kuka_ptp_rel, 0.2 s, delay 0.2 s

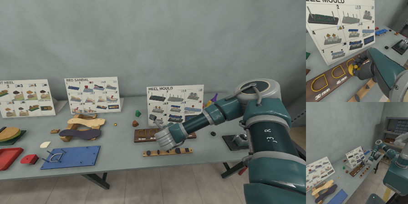R joints 99 33 -131 127 -145 85 -7, 485 -98 119, 36 27 -89, 58 -81 -1, 8, tips 14 33 124, 24 55 126, 6 57 125, -10 43 56, -22 42 51. Torso joints 734. Base. Camera 138 -9 663, 75 -5 -66, -7 -100 0

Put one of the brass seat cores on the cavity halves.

PTP_REL {A1 -0.52, A2 8.38, A3 1.75, A4 -0.18, A5 -1.01, A6 -0.59, A7 -4.67}
GRIP(0.0)
